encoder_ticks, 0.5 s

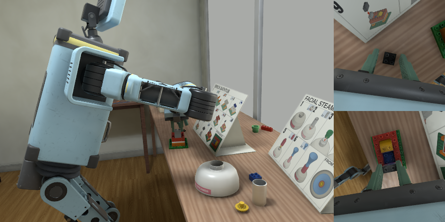R joints 93 32 -87 115 -117 70 21, 434 -29 94, 18 33 -93, 89 -45 1, 30. L joints 85 37 -75 83 -101 65 -26, 575 167 41, 14 -35 -93, -92 -39 0, 47. Torso joints 441. Base. Camera -101 -1084 478, 41 88 -24, 90 -43 -7
3104,2407,1053,3362,715,2840,2292,30,3016,2473,1191,2993,895,2783,1751,47,441,0,0,2048

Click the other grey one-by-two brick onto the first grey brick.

3105,2405,1055,3361,721,2844,2292,0,2998,2463,1183,2980,883,2767,1744,47,440,0,0,2048
